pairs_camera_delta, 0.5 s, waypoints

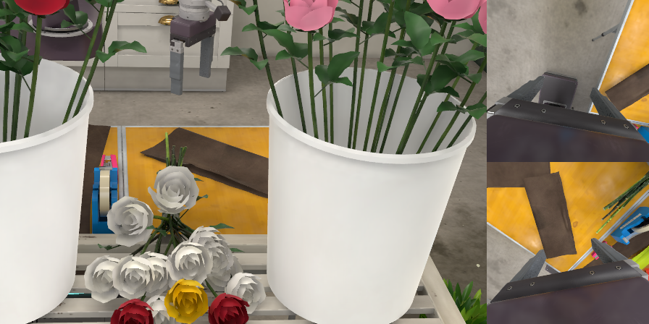R -113 -180 1666, -7 87 48, -47 40 -79, 107. L -114 -353 1997, -8 87 49, 15 50 -86, 110. Camera 1581, 8 -87 -49

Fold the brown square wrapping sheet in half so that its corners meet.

R: position x=-13 y=-54 z=-22 rotation rx=+0.5 ry=+0.3 rz=+0.5 grip=+3 | L: position x=+0 y=+0 z=+0 rotation rx=-0.1 ry=+0.1 rz=-0.1
